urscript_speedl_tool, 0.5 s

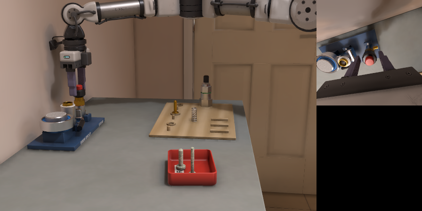R -251 247 1126, -1 100 0, 22 1 97, 54. Base. Camera 360, 0 26 97, 100 2 0

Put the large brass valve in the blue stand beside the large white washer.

speedl(in_tool([-0.062, 0.029, -0.092, 0.00, 0.00, 0.00]), a=5)
rq_move(200)
set_base([0.000, 0.000, 0.000])
